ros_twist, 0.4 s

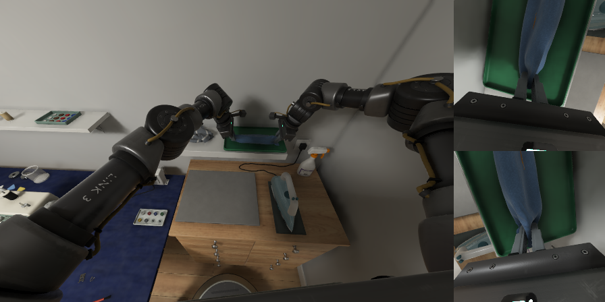R 679 -302 1154, 30 17 -94, 95 -14 28, 10. L 711 -91 1157, 21 -36 -91, -95 14 -28, 10. Base. Head -5 45. Camera 131 -7 1645, 70 -6 -71, -9 -100 0

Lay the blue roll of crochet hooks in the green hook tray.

right_twist: {linear: {x: 0.000, y: -0.001, z: 0.002}, angular: {x: 0.00, y: 0.00, z: 0.00}}
right_gripper: {position: 0.017}
left_twist: {linear: {x: 0.000, y: 0.000, z: 0.001}, angular: {x: 0.00, y: 0.00, z: 0.00}}
left_gripper: {position: 0.017}
cmd_vel: {linear: {x: 0.000, y: 0.000}, angular: {z: 0.000}}
head: {pan: 0.00, tilt: 0.00}
